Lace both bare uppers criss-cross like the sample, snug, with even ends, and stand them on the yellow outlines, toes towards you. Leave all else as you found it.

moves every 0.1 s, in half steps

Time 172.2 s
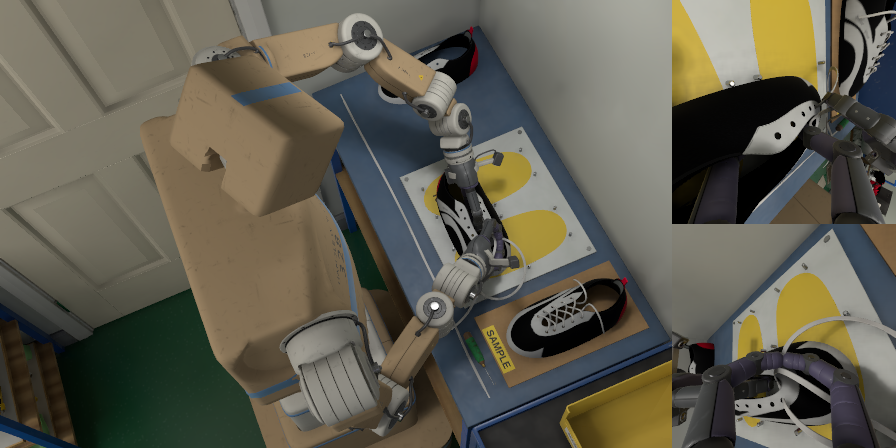C565 R535901419544562565510569428000t500492630i500505631e473854324 L524905431522575437516434427020t500518646i500482646e465813483

L507504481494506491500
L506504483
L505506484499500497500
L504506486
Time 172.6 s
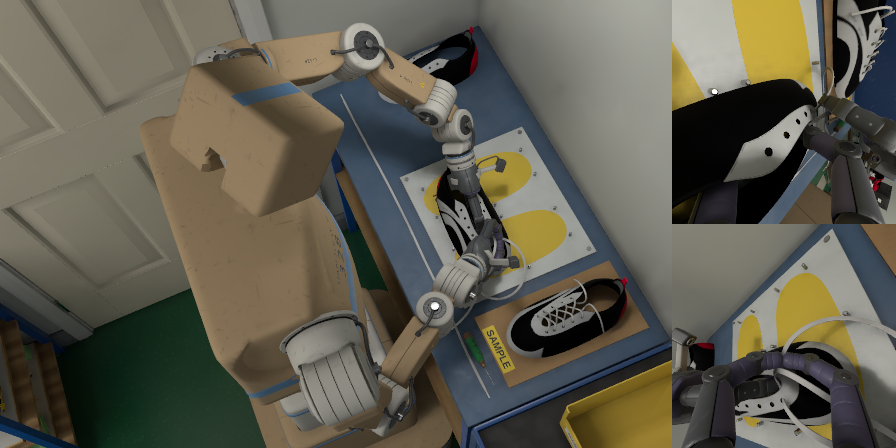C565 R535901419544562565510569428000t500492630i500505631e473854324 L525906428523573435513432428020t500518646i500482646e466815480

L503502488500500496500
L502500492502500492500
L501498498504500486500
L500498500504500482500
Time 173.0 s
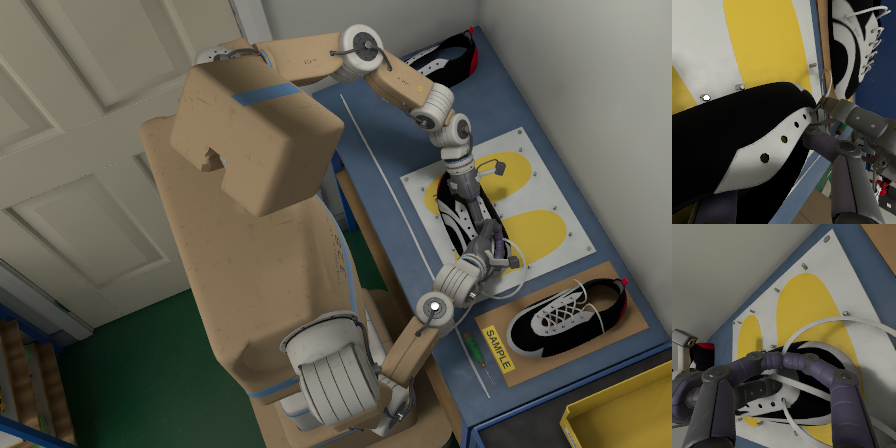C565 R535901419544562565510569428000t500492630i500505631e473854324 L526907427527572436508432427020t500518646i500482646e465817480

hold
hold
L499496497501500498500
Lt500495500i500504500
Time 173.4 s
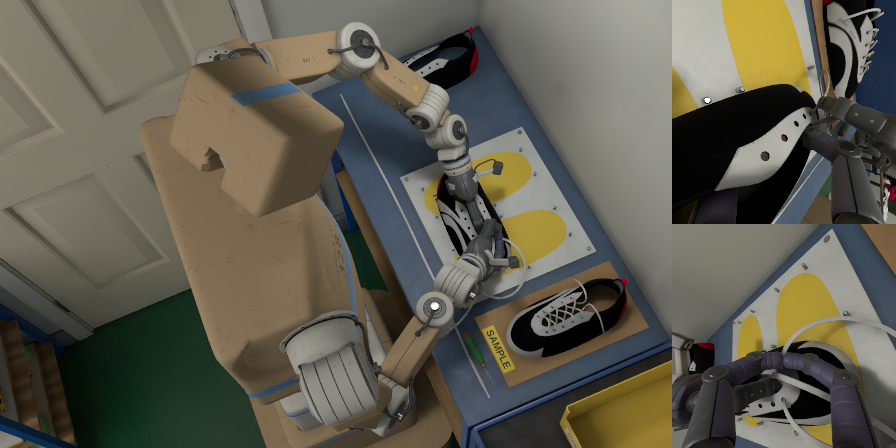C565 R535901419544562565510569428000t500492630i500505631e473854324 L526907427531571437505433426020t500518646i500482646e464817481

hold
Lt500495500i500504500
Lt500495500i500504500
Lt500495500i500504500
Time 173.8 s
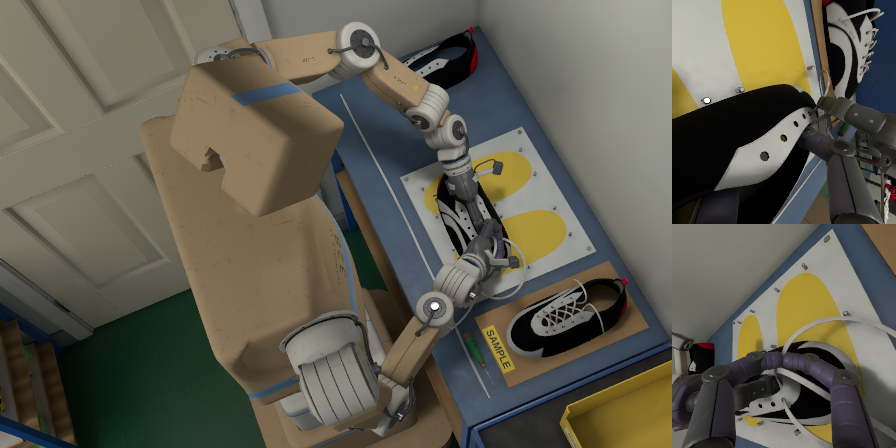C565 R535901419544562565510569428000t500492630i500505631e473854324 L526907427531571437505433426008t500511646i500486646e464817482

Lt500495500i500504500
Lt500495500i500505500
Lt500495500i500505500
Lt500495500i500505500
Lt500494500i500506500
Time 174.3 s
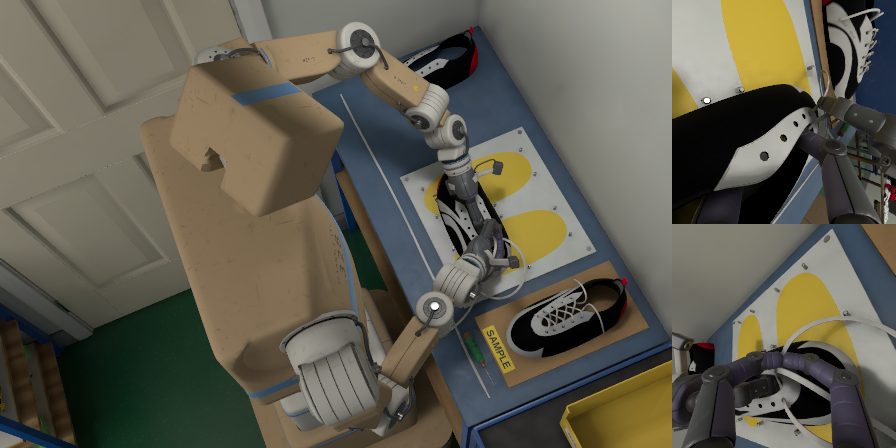C565 R535901419544562565510569428000t500492630i500505631e473854324 L526907427531571437505433426000t500507648i500490648e464817482

Lt500494499i500507499
Lt500496498i500504498
Lt500491496i500511495
Lt500487494i500516493
Lt500485493i500520491
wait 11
Rt500504497i500493495
Rt500499498i500500497
Rt500493499i500509499
Rt500491500i500512500
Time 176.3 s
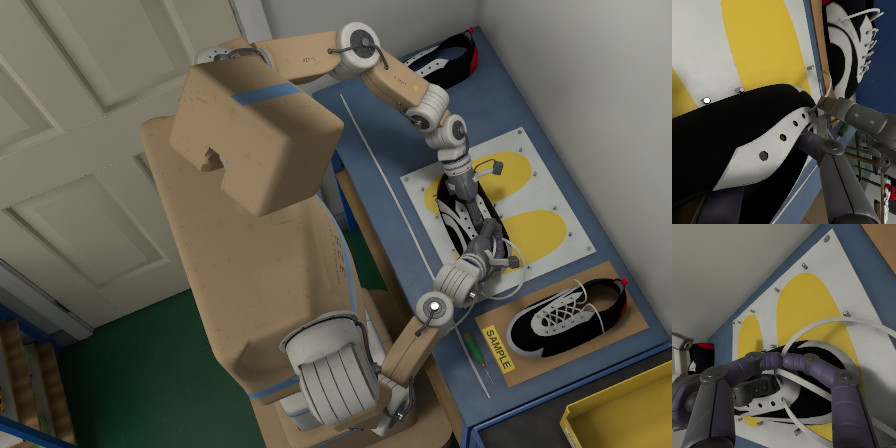C565 R535901419544562565510569428000t500490629i500506629e473854324 L526907427530571437505433426000t500505647i500490648e464817482

Rt500492501
hold
hold
hold
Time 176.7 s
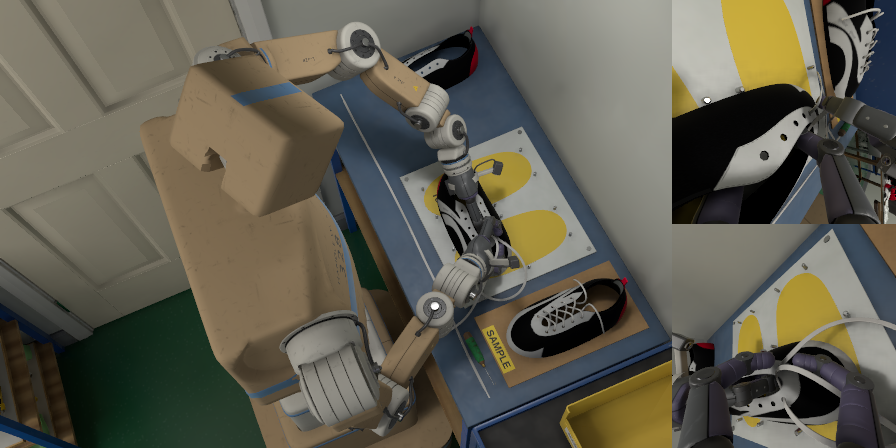C565 R535901419544562565510569428018t500482630i500517631e473854324 L526907427531571437505433426000t500505647i500490648e464817482

R496496495
R494492491e490500501
R491488485e478500498
R486482480499498497500e476502490
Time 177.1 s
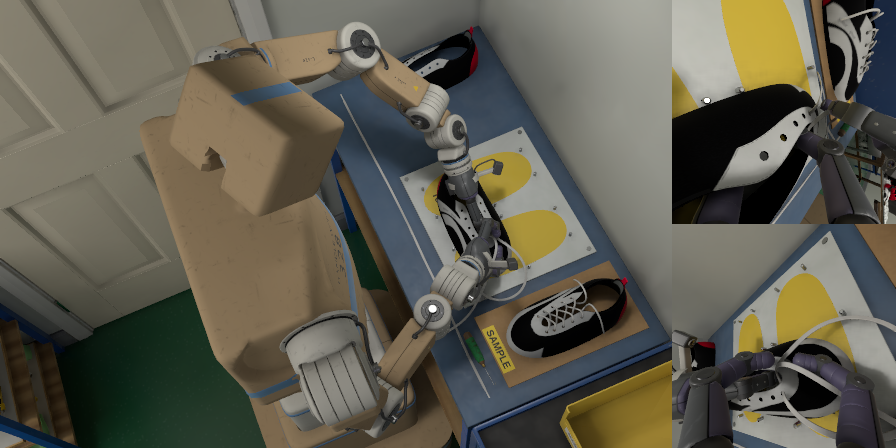C565 R534900417544562565510569428018t500482630i500517631e470854324 L526907427531571437505433426000t500505647i500490648e464817481

R482478472496486484500t500492501i500508500
R479474466491468462500
R476478462486454447500t500494500
R477490460484448441500t500498499
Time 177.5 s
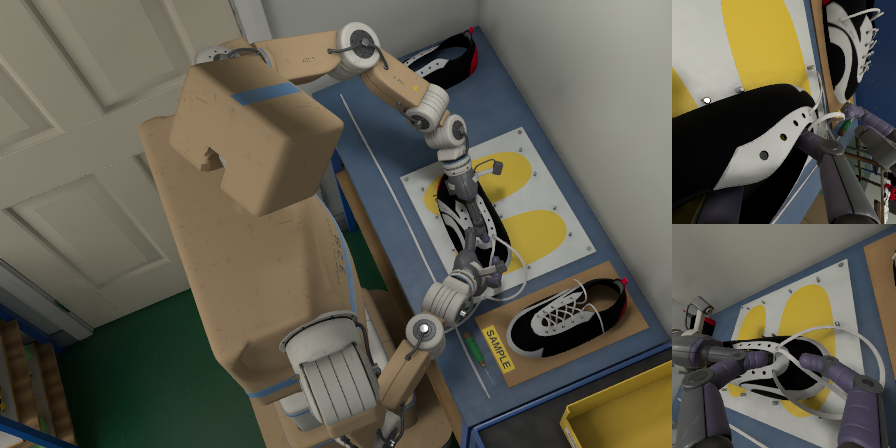C565 R530895411544555571545555429033t500475631i500524631e469855313 L526907427531571437505433426000t500505647i500490648e464817481

R478506463485446440500
R478520463485446437500
R479526469487452445500
R485524474488462458500
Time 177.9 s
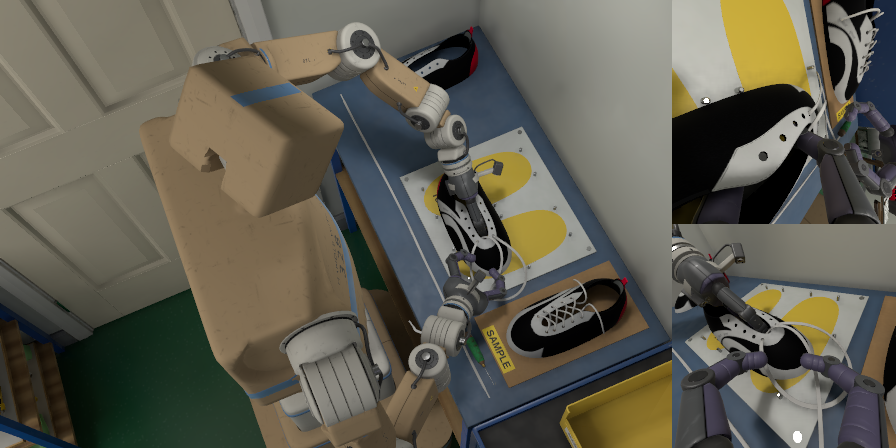C565 R525899404537547580583521449034t500474630i500525631e475852299 L526907427531571437505433426000t500505647i500490648e464817481

R492516483493476473500
hold
R497500498499498497500
hold
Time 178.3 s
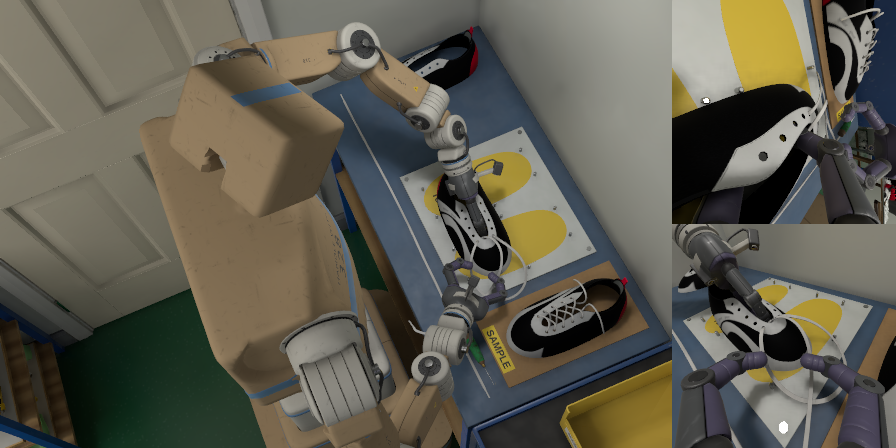C565 R524901403535546581588512455034t500474630i500525631e477851296 L526907427530571437505433426000t500505647i500490648e464817481

hold
hold
R513496517
R527496536
R534498544
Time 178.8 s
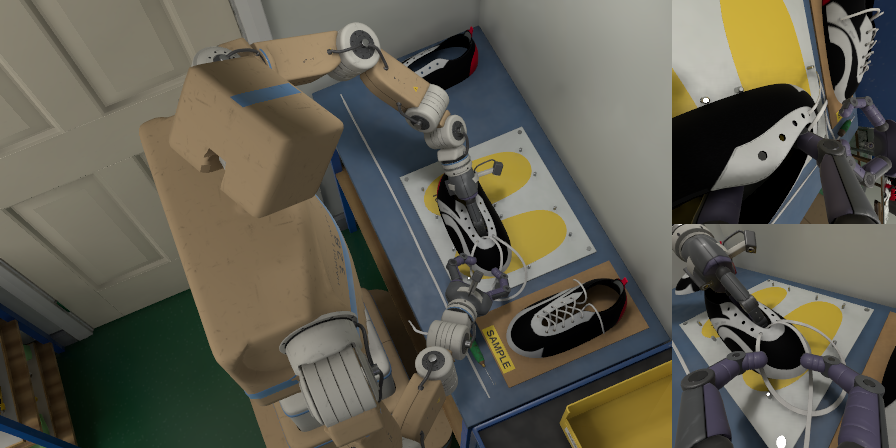C565 R527901406535546582588512455034t500474630i500525631e479852300 L526907427531571437505433426000t500505647i500490648e464817481

R530502539e532500543
R523506528
R516508519
R505504510
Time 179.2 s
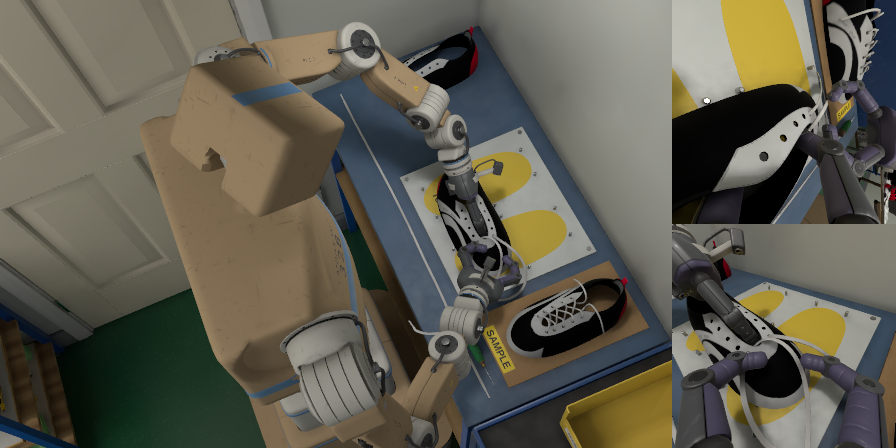C565 R533903413535546582588513455034t500474630i500525631e484852307 L526907427530571437505433426000t500505647i500490648e464817481

R501500503
R498498499
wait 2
R498500499
hold
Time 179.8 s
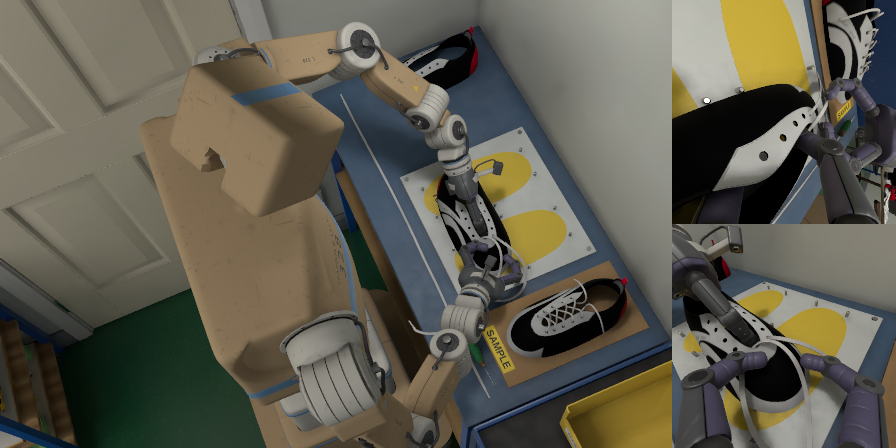C565 R533903413535546581588513455034t500474630i500525631e484852308 L526907427531571437505433426000t500505647i500490648e464817481

R498500499
R498500499
R498500499
hold
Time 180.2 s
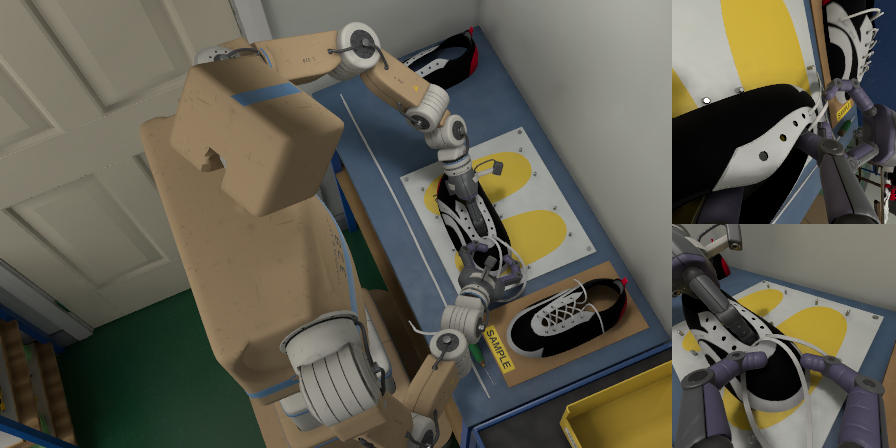C565 R533904413535546581588513455034t500474630i500525631e484852309 L526907427531571437505433426000t500505647i500490648e464817481

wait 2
R498498499
R498500499
R498502499
R498502499
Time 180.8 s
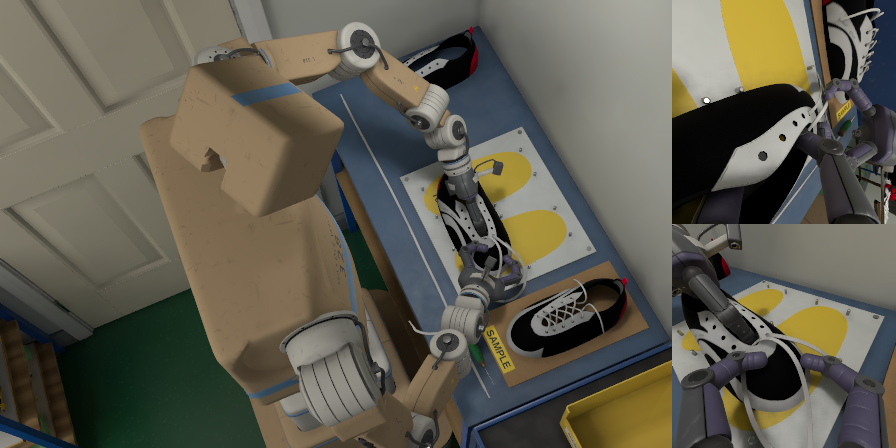C565 R533904413535546582588513455034t500475630i500525631e484852309 L526907427531571437505433426000t500505647i500490648e464817481

hold
R498502499498500499500
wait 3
L496494502503500502500
Rt500499501 L492490505506500506500
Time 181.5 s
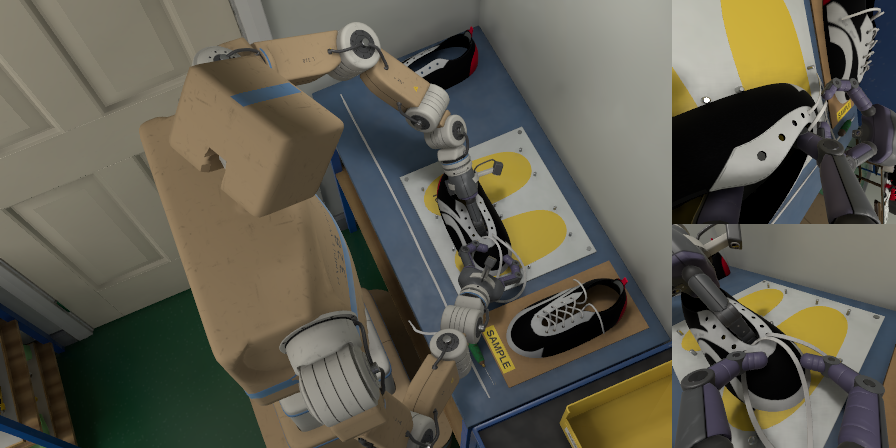C565 R533904413535546581588512455034t500475629i500525631e484852309 L526907427530572437505433426000t500505647i500490648e464816482

L491484506506498509500
L491482506504496509500
L491478506498492511500
R498500499 L491476506490490513500
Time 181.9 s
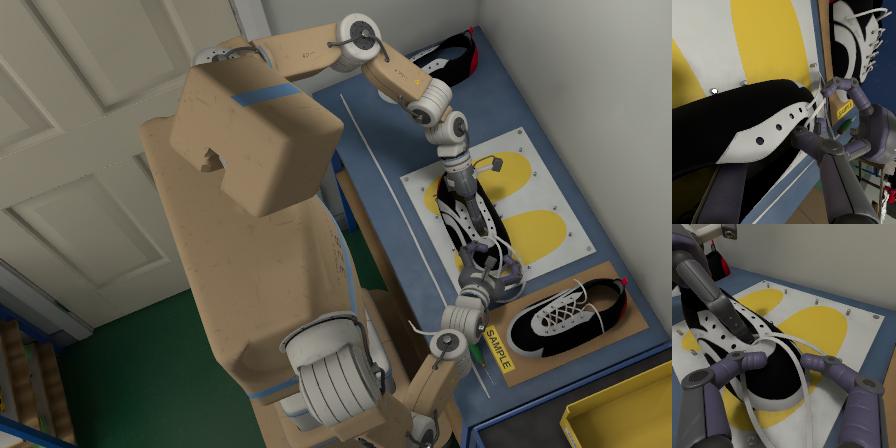C565 R533904413535546581588513455034t500474630i500525631e484852309 L525904428527575440512435425000t500505647i500490648e464813484

L492472505486488515500
L493470500486486515500
Rt500500501 L498466492493488515500
L503466483502492513500
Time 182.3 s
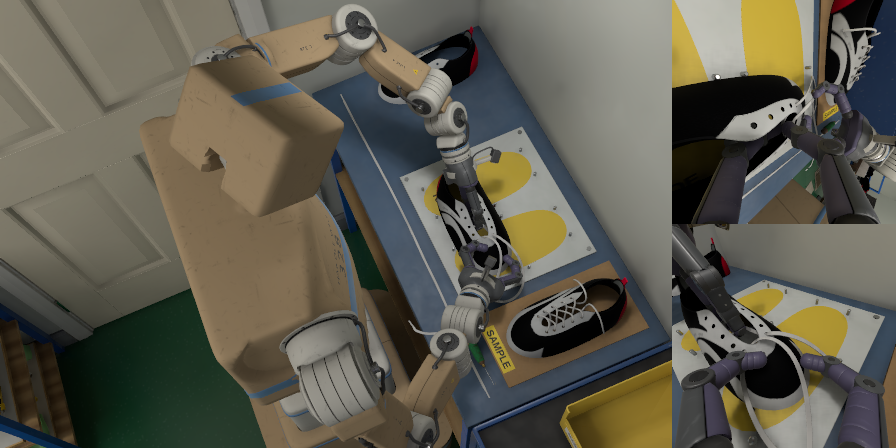C565 R533904413535546581588512455035t500474630i500525631e484852309 L524898429525573437526432432000t500505647i500490648e463811487

R499502497 L509462477504494512500
Rt500500501 L511462474500490512500
L511462471487480518500
R498498499 L510466476474468524500
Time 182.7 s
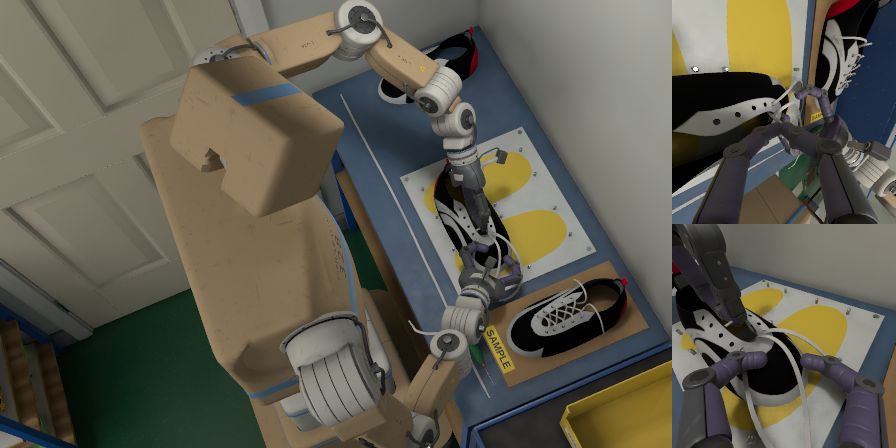C565 R533905413535546581588512455034t500474631i500525631e484852309 L526891424523575438538434435000t500503646i500492648e466807486

L510468476459454533500
R498500499 L511468474448446539500
L513466471445446544500
L516464470449452546500
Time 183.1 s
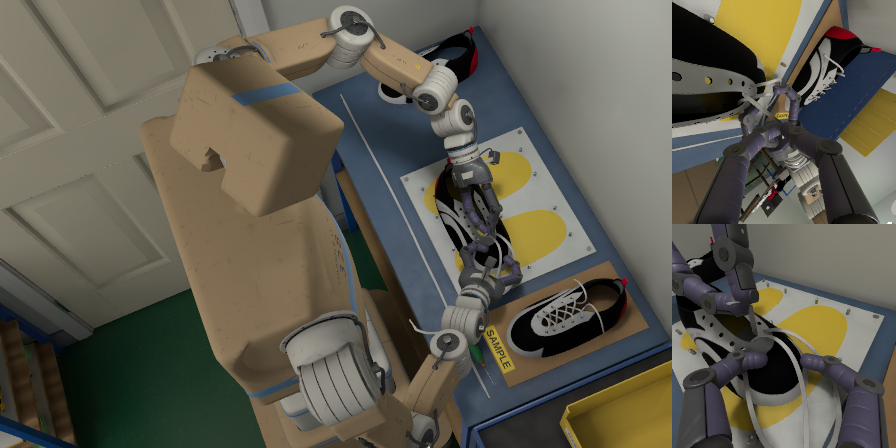C565 R533905413535546581588512455034t500474631i500525631e484852309 L529885418529559425573435477000t500503646i500491648e461814487

R498500499t500500499 L516462465448458550500
L517462461445460555500
L518464462441462562500
L517466464443464563500
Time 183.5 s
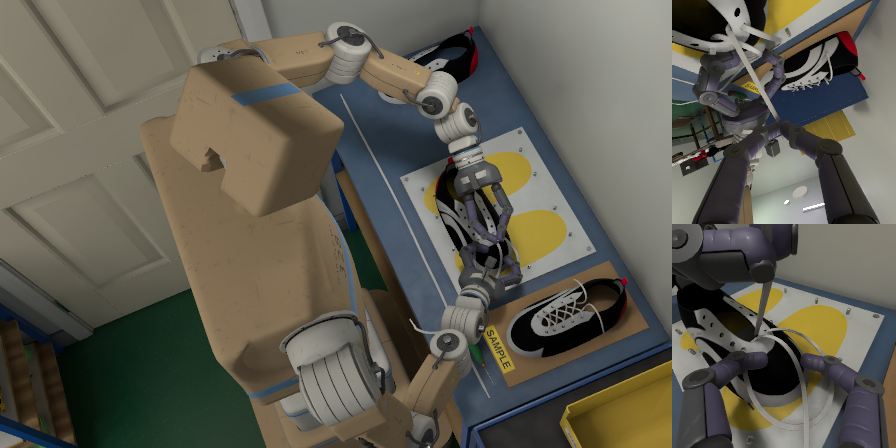C565 R533905413535546581588512455033t500475629i500525631e484852309 L533877411532541415593469520000t500503646i500491648e460821482

R498500499t500499501 L515458460455474550500
L514446457473486528500
L519424450488494512500
L520406444
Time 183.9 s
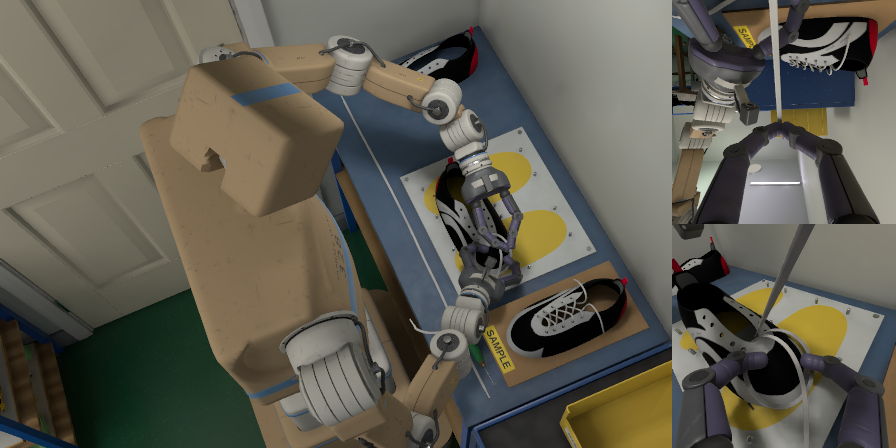C565 R533905413535546581588512455034t500475629i500525631e484852309 L537866402534530411593500536000t500503646i500491648e461823479

L519394442
L516392444
L512408453
Rt500499502 L507432465
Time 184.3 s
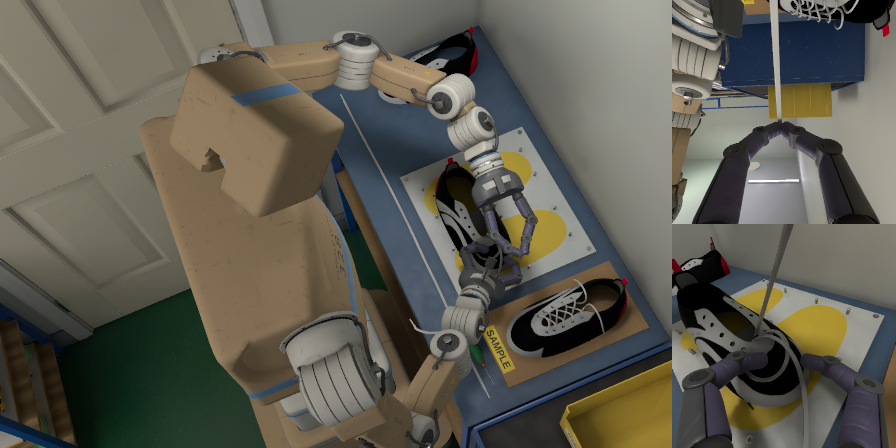C565 R533905413535546581588512455034t500475630i500525631e484852309 L540846391534530411593500536000t500503646i500491648e465818478

L505460480
hold
Rt500499501
hold
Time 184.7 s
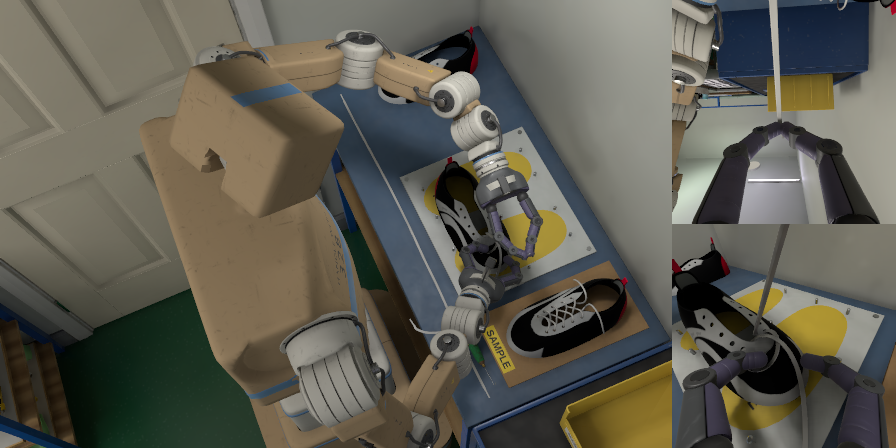C565 R533905413535546581588512455034t500474631i500525631e484852309 L541842388534530411593500536000t500503646i500491648e467817477

hold
hold
Rt500499500
L497498501
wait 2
R497486498
R499476495
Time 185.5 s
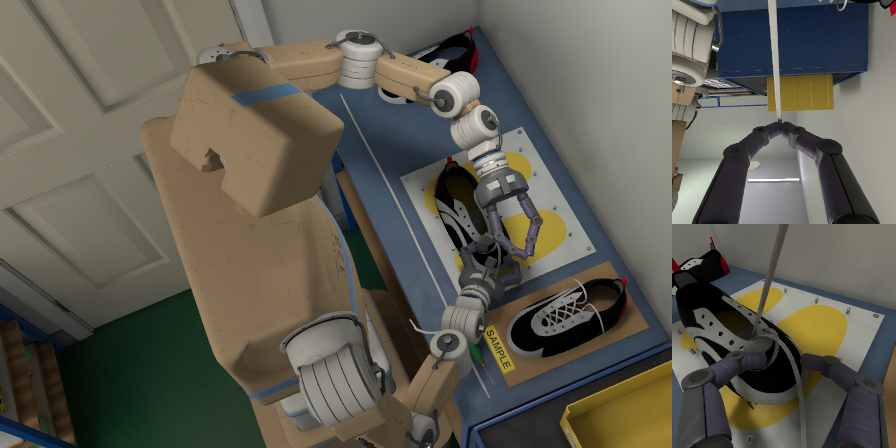C565 R533904413535547581588512455035t500474630i500525631e484852309 L541842389534530411593500536000t500503646i500491648e467817477

R506482483501496498500t500501500
R511498471501490498500
R510512476
R505518489500496500500
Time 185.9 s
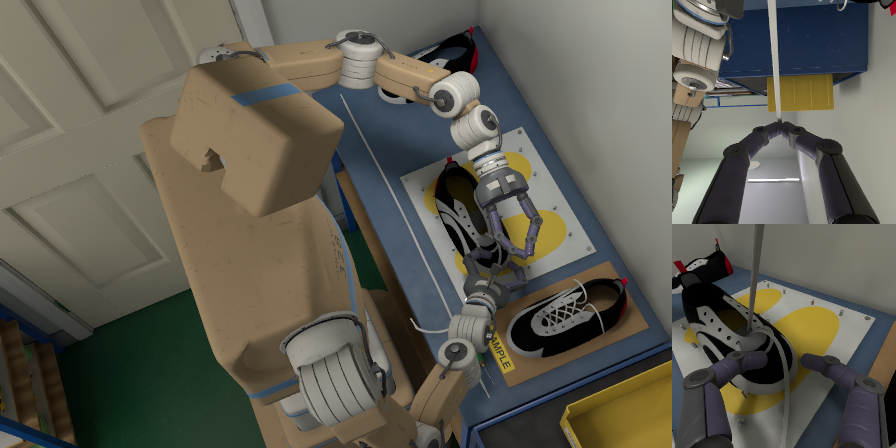C565 R535903409532546583590512458034t500474630i500525631e486851305 L541842388534530411593500536000t500503646i500491648e467817477

R498516499
R496512502
R496506502
hold
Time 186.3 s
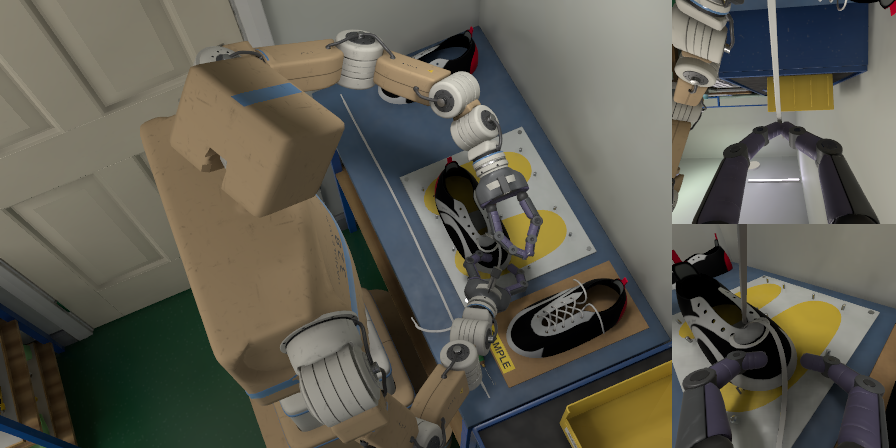C565 R535907409532546583590512459034t500474630i500525631e486851306 L541842389534530411593500536000t500503646i500491648e467817477

L497496501
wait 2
R497498501
R497500501
R497502501
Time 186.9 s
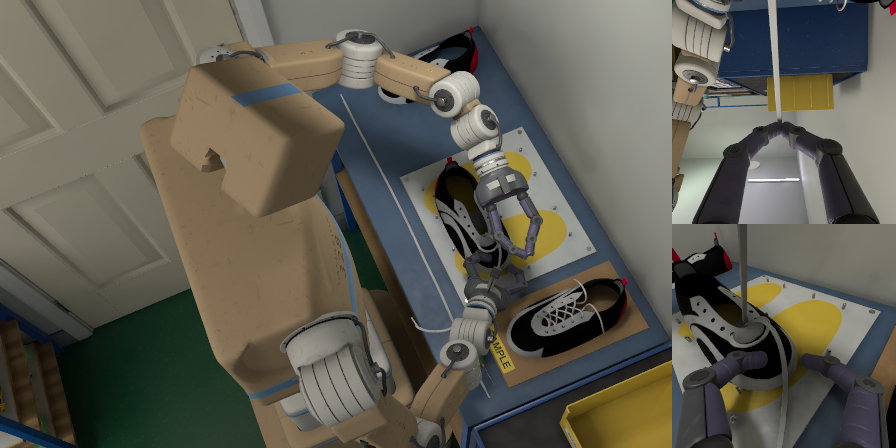C565 R535907409532546583590512459034t500474630i500525631e486851306 L541842389534530411593500536000t500503646i500491648e467817477

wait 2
R498502499
L499496497
R498500499 L507480488500498500500
L516464477500494500500
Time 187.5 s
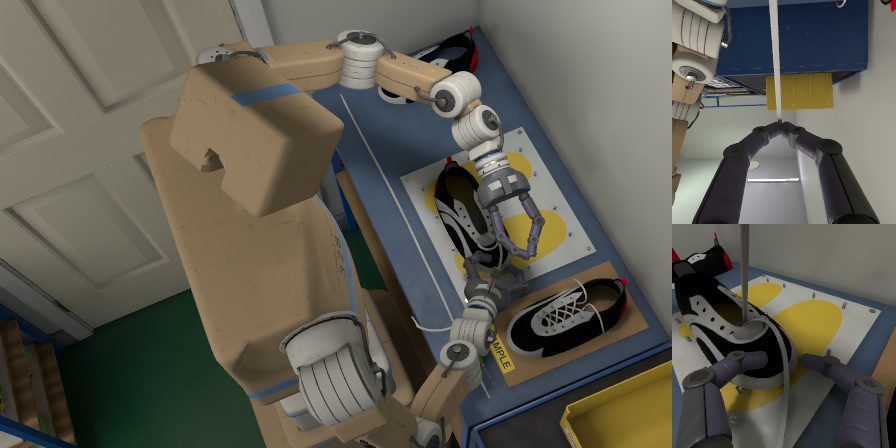C565 R535907409532546583590512459034t500475630i500525631e486851306 L542839387535530411593500537000t500503646i500491648e468816476

L520456470500492500500
L520456470499494497500
L512472484501496498500
L503488495500498500500
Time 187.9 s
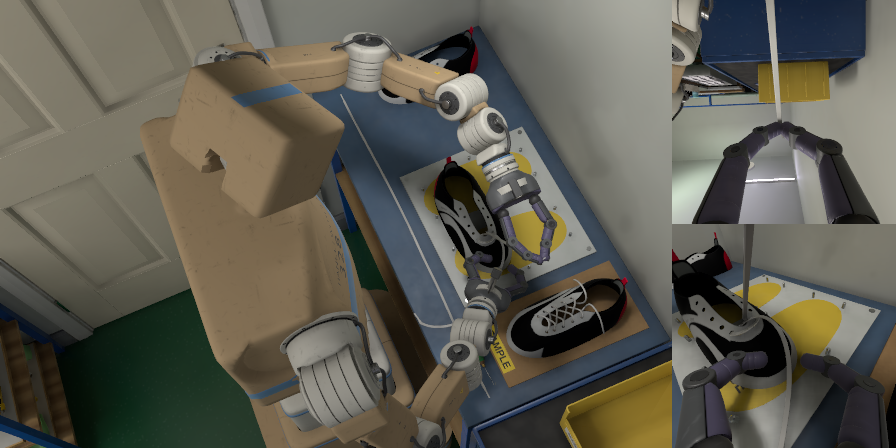C565 R535907409532546583590512459034t500475630i500525631e486851306 L546833383539530413591500541000t500503646i500491648e471813473

Rt500499500
hold
R496500500
hold
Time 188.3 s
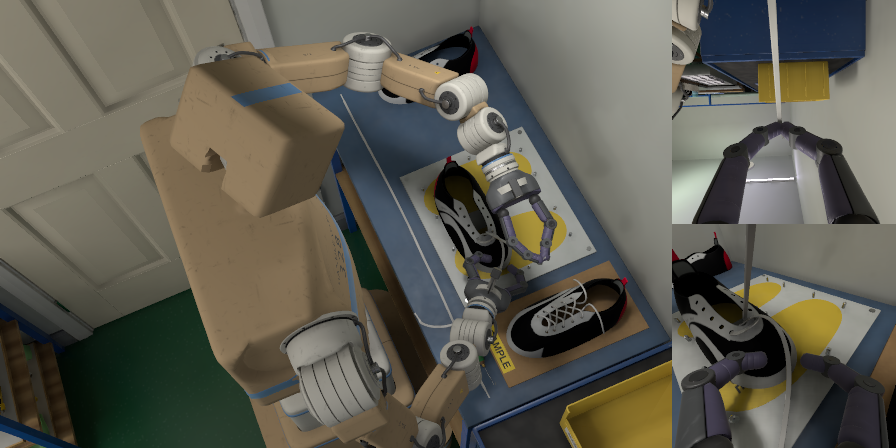C565 R535907409532546583590512459034t500474630i500525631e486851306 L546833383539530413591500541000t500503646i500491648e471813473

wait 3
R497500501t500500501 L497496498
L498492496
L499490495
L500490496
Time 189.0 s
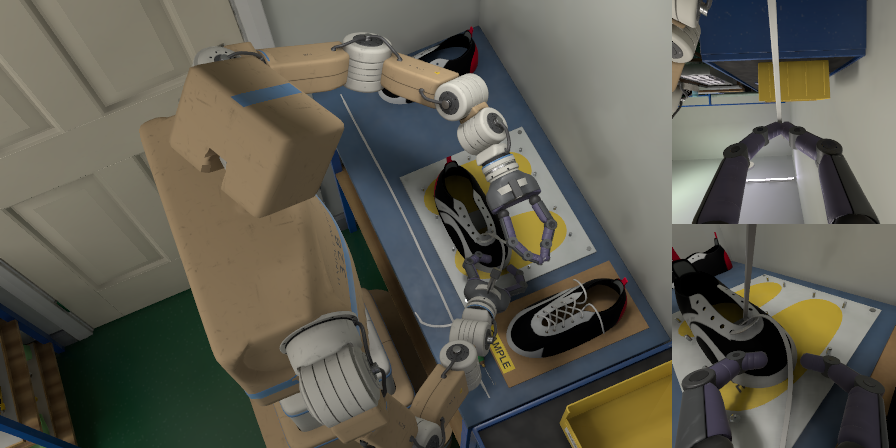C565 R535907409532546583590512459034t500475630i500525631e486851306 L546832382539530413591500541000t500503646i500491648e471813472

L500490496
L497498501
hold
hold
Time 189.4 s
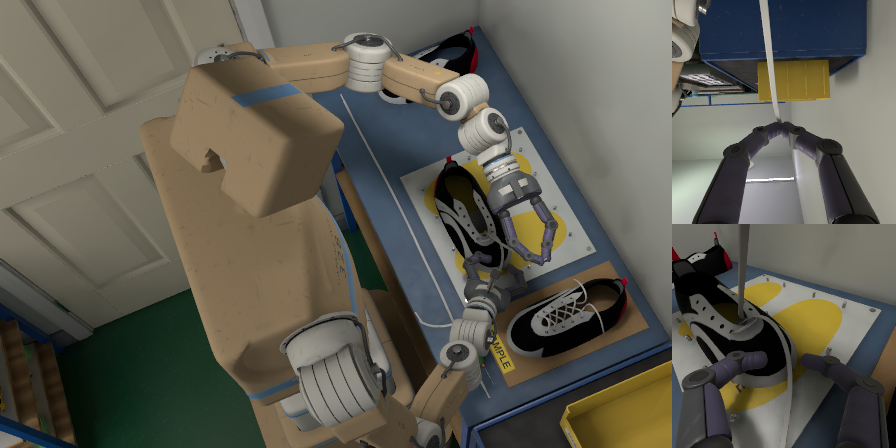C565 R535907409532546583590512459034t500474630i500525631e486851306 L547832382539530413591500541000t500503646i500491648e471813472

hold
Rt500499502
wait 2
L496500502
L495502504
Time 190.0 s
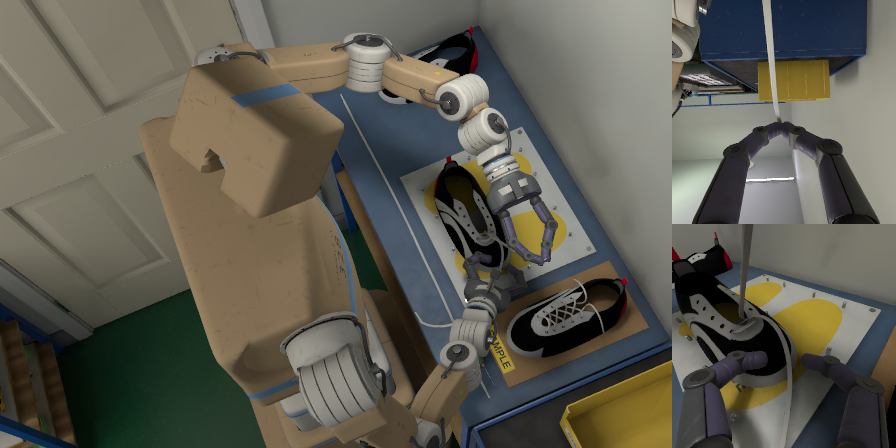C565 R535907409532546583590512459034t500474630i500525631e486851306 L547832382539530413591500541000t500503646i500491648e471813472

R499500502
hold
R499498502t500499501
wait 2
R494486494
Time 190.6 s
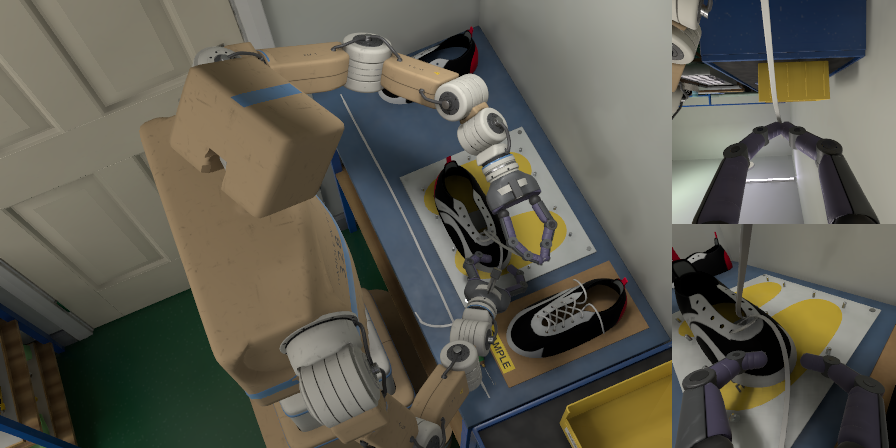C565 R535907409531546583590512459034t500474630i500525631e486851306 L546833382539530413591500541000t500503646i500491648e471813473

R489474487
R493470481t500500499
R500468484499500495500t500501499
R508456479494496471500
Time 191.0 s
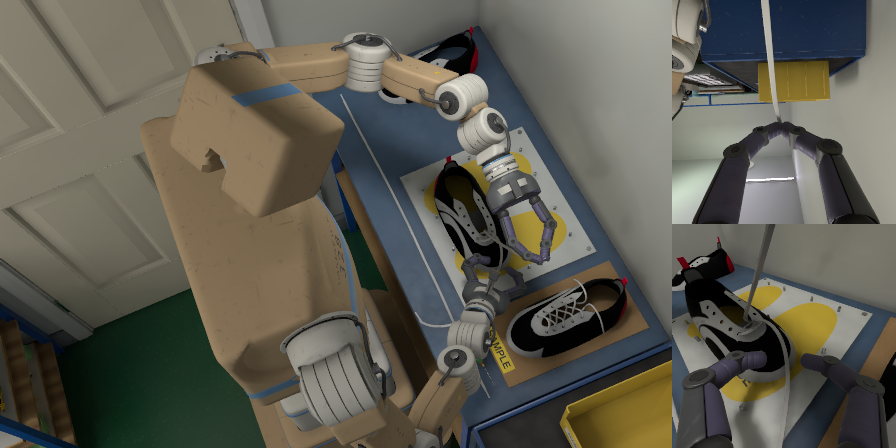C565 R534902406532546583591511459035t500474630i500525631e485851301 L546833382539530413591500541000t500503646i500491648e471813473

R512444472491494443500t500505500i500495500 L501498498
R512434465485492418500 L505496491
R512430465479492400500t500500499i500499499 L507492485500498500500
R514428466475494398500t500501499i500496498 L506494487
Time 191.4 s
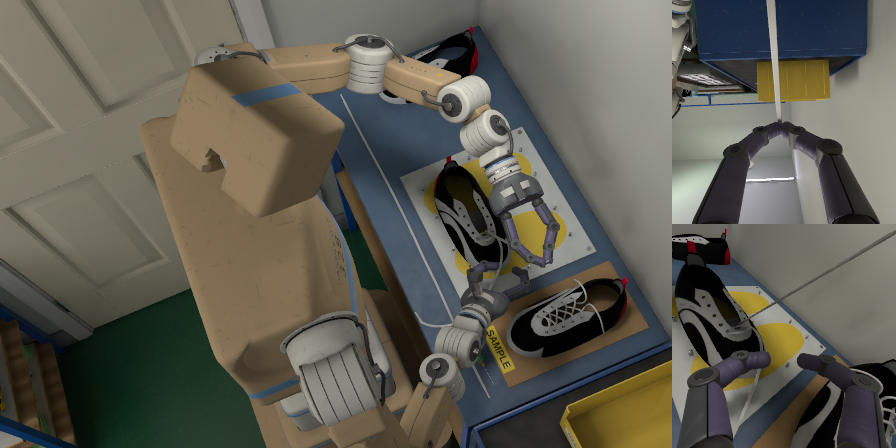C565 R537890399549535580585460466027t500478630i500521631e482850293 L548832381539530413591500541000t500503646i500491648e472813471

R514428466475498398500t500502500i500499500 L505496491
R513428468475502403500t500501500i500497500e492496486
R510426469475504403500t500502499i500494499
R512426470473508402500t500501500i500499500
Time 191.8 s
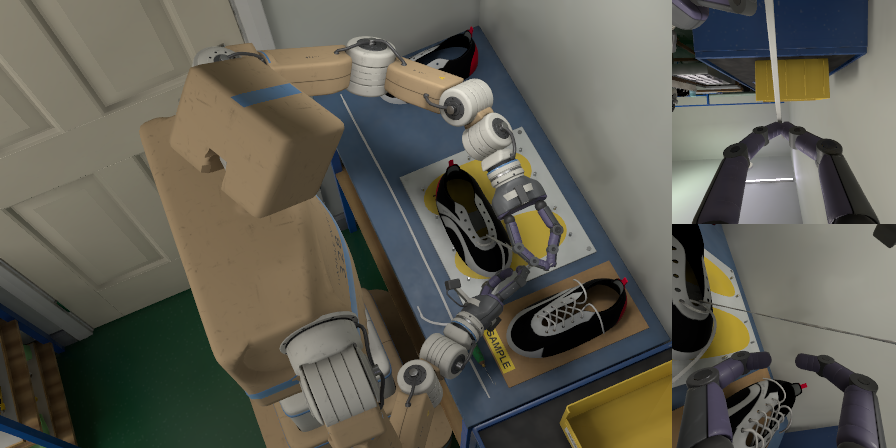C565 R540875392564510576538410480023t500479630i500518630e479848289 L549832379539530413591500541000t500503646i500491648e473812470

R509428470473510402500i500502501
R507432474475514403500t500500501i500503501
R505434473475518403500
R504438474475524403500
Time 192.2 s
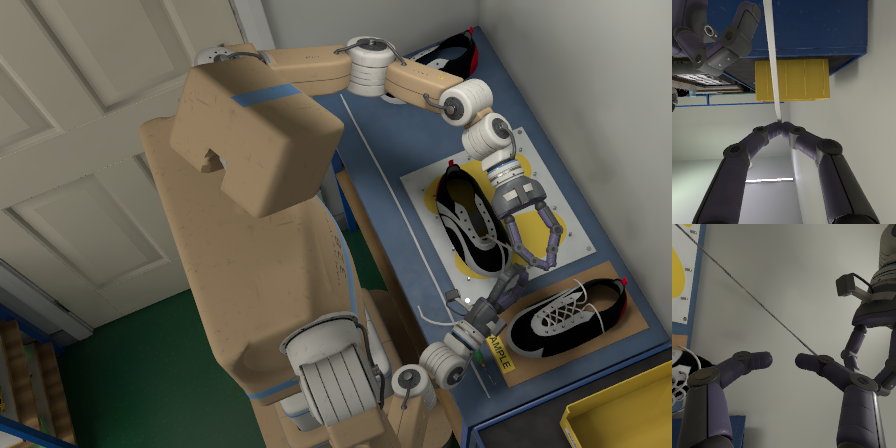C565 R542862387568483572479402497023t500480630i500519631e479849289 L549832379540530413591500541000t500503646i500491648e473812470

R502440473476528401500
R502440473477534399500
R501444475480536406500
R499462486486524438500
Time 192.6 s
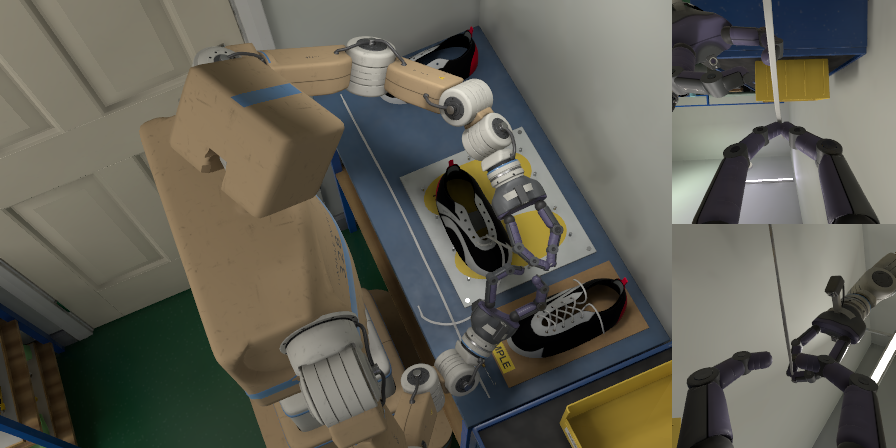C565 R543848380557448564420446527024t500480630i500520631e482850295 L549832380540530413591500542000t500503646i500491648e473812470

R497482493495510474500
R497494498
hold
hold
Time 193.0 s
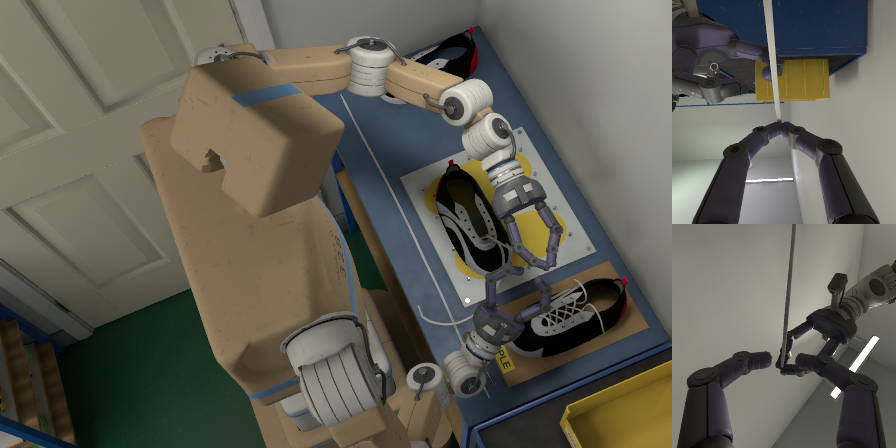C565 R543846379553443563416457532024t500480630i500520631e483850296 L549832380540530413591500541000t500503646i500491648e473812470

hold
hold
L497496501
R496496502
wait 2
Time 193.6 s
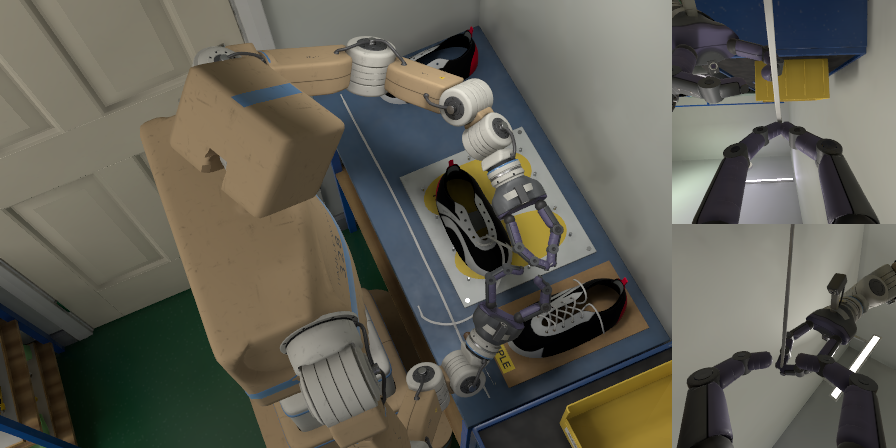C565 R543846379553443563416457532024t500480630i500520631e483850296 L549832380540530413591500541000t500503646i500491648e473812470

hold
R505492510503502502500
R512488519505502503500t500506500i500495500
R514484527 L496496502
R512486526i500495500
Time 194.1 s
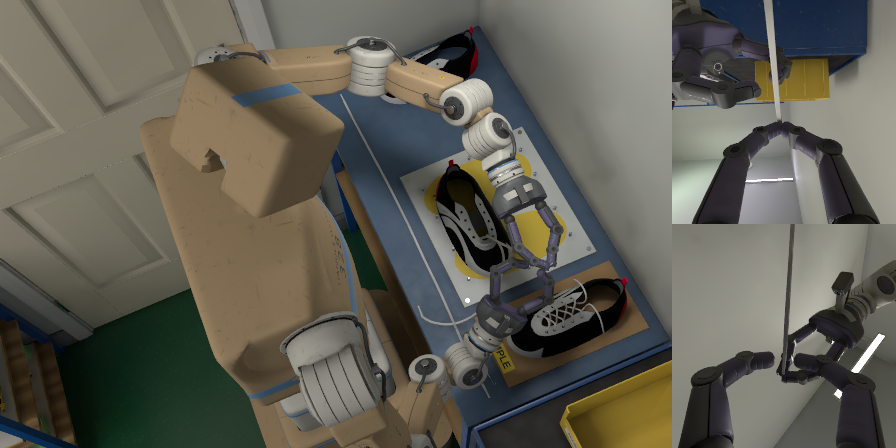C565 R545844382554442561417455531019t500482630i500518631e484851300 L549832380540530413591500541000t500503646i500491648e473812470

R507488516t500503500i500495500
R501494505t500502500i500495500
Rt500503500i500495500
Rt500503500i500495500
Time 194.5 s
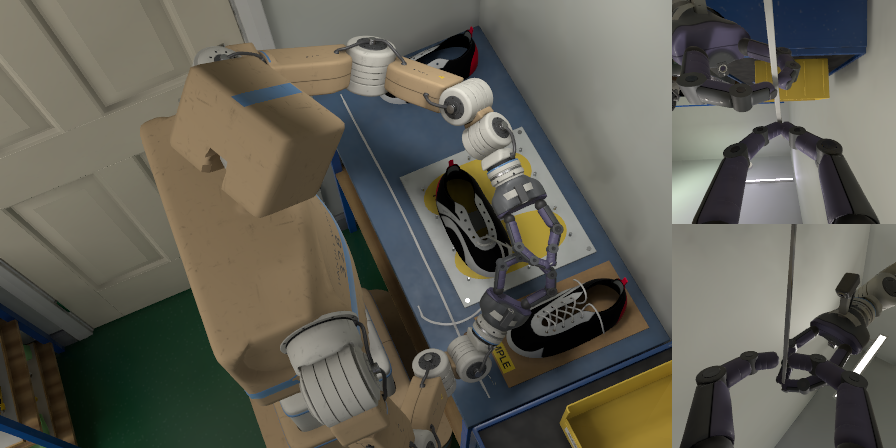C565 R547843385554442561417455531008t500487630i500511631e485851301 L549832380540530413591500541000t500503646i500491648e473812470

Rt500504500i500495500
Rt500504500i500495500
Rt500504500i500495500
Rt500505500i500495500
Rt500505499i500494499
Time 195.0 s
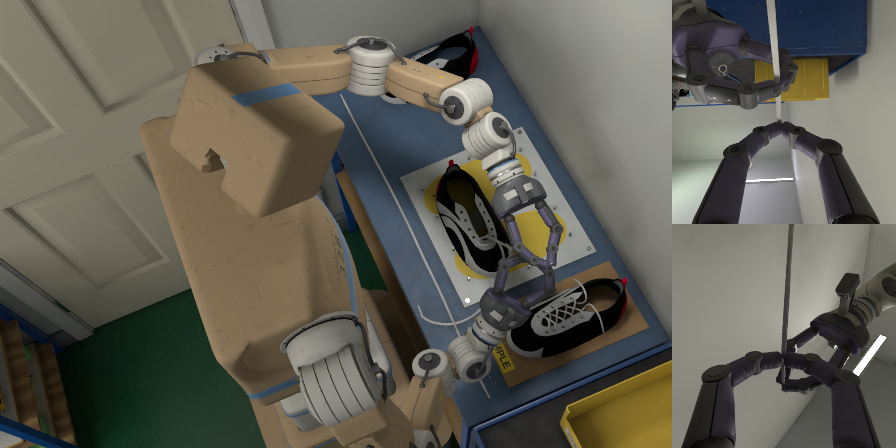C565 R547843385554442561417455531000t500492632i500506632e485851301 L549832380540530413591500541000t500503646i500491648e473812470

Rt500503499i500496499
Rt500503497i500494496
Rt500506495i500491494
Rt500507495i500489493
hold
Li500518491
Lt500496497i500512494
Lt500507499i500500497
Lt500515500i500492499
Lt500515500i500489500
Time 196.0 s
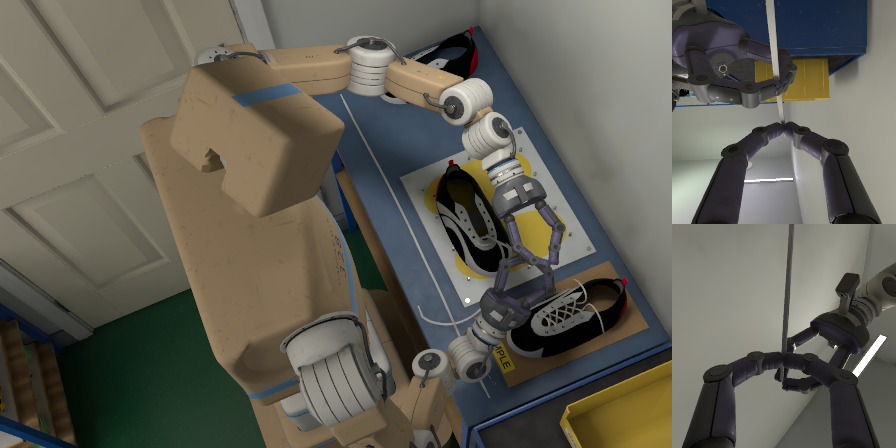C565 R547843385554442561417455531000t500493631i500505631e485851301 L549832380540530413591500541002t500509646i500491646e473812470

hold
Lt500504500i500495500
hold
Lt500499500
hold
L495494501
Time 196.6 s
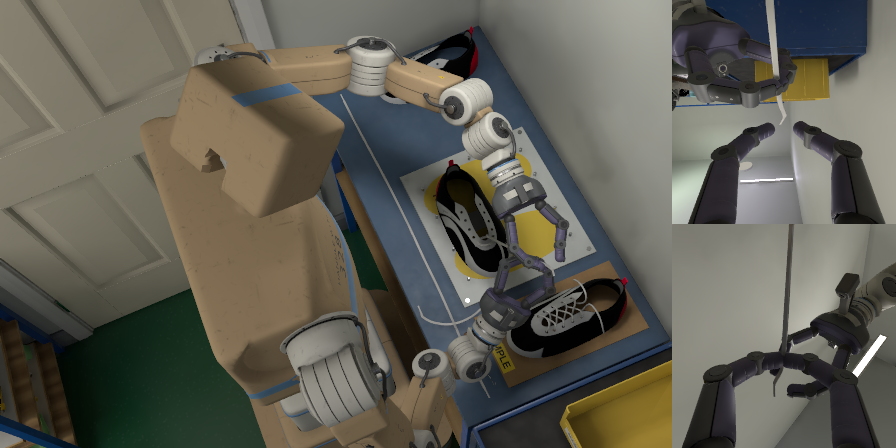C565 R547843385554442561417455531000t500493631i500505631e485851301 L549832380540530413591500541021t500519646i500482646e473812470

L490484508
R497496501502500501500 L486476519
R497498501503498502500 L482478538
R498502503509492508500 L478494555500500504500
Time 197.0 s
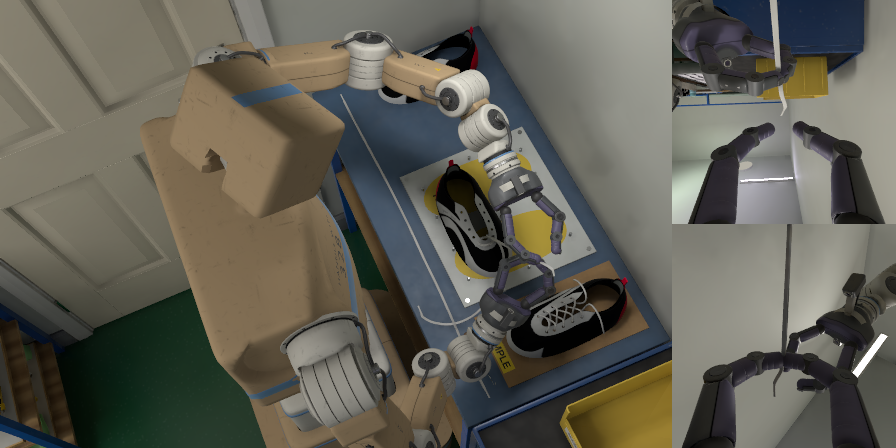C565 R547843385555442560417454530000t500493631i500505631e484851301 L547829384540530413591500542020t500518646i500482646e471812474

R496514507534474525500 L479528569501502514500
R494526510560454544500 L481558577502504524500
R494534510570444554500 L483574581506500529500
R493532507564442556500 L484576577510496530500
